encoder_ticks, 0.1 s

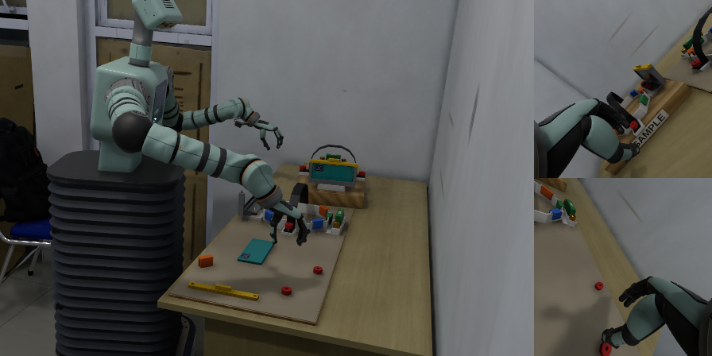R joints 35 88 -45 94 93 -40 21, 511 -462 128, 0 1 -100, 99 14 0, 49, tips 13 9 105, 17 70 106, 4 70 105. L joints 4 48 8 120 62 -68 30, 480 358 155, 30 -5 -95, -94 16 -31, 26, tips 13 -20 104, 18 -58 105, 3 -59 106. Torso joints 238. Base. Camera 430 -1714 685, 2 95 -30, 100 0 6
2450,3053,1539,3112,3109,1593,2282,49,13,9,105,17,70,106,4,70,105,2098,2597,2134,3419,2748,1276,2393,26,13,-20,104,18,-58,105,3,-59,106,238,0,0,2048

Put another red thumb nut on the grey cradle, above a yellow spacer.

2433,3019,1534,3026,3120,1620,2229,49,13,8,105,17,70,106,4,70,105,2098,2597,2134,3419,2748,1275,2393,26,13,-19,104,18,-58,105,3,-59,106,238,0,0,2048
